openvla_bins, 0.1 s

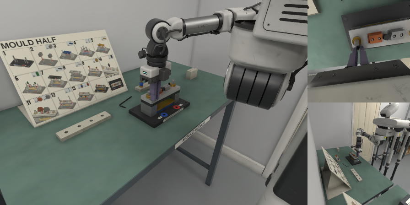R 4 -22 668, -4 86 51, 64 -37 68, 9. Base. Camera 418, 4 -86 -51

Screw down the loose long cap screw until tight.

127 128 128 126 167 151 1 128 128 128
